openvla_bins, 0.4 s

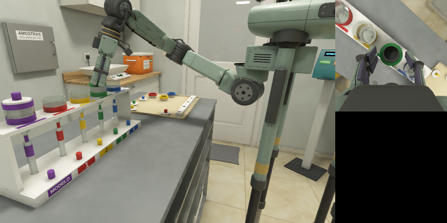R -245 -113 690, -34 92 20, -31 -31 90, 72. Base. Camera 343, 2 -95 -32

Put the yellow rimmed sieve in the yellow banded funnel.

135 102 128 128 132 129 153 128 128 128
